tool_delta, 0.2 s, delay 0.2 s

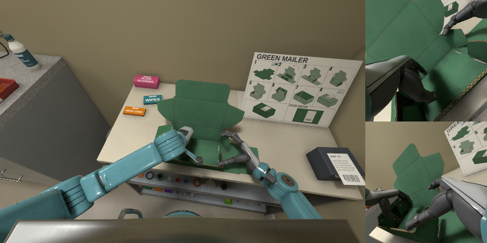R 147 542 254, -96 21 18, 16 -8 98, 96, tips 25 -11 121, 21 109 117, 8 120 113. L 17 566 284, 4 100 0, -29 1 -96, 39, tips 15 -10 125, 15 -84 125, 6 -44 74. Base. Head 0 54. Camera 623, 0 81 58, 100 0 0

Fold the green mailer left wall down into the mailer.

R495498501503499499490t493517504i500492504m496490506 L487505457501512491493t500494500i500505500m500500500 B500500500
